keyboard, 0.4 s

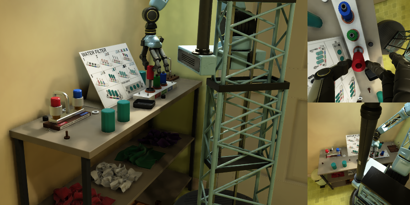R -7 378 1835, 3 100 1, 71 -1 -71, 33, tips 0 -30 175, 30 95 176, 0 26 178, -30 95 176. Camera 1400, 1 30 95, 100 -3 0

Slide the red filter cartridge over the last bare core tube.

> f15 x15
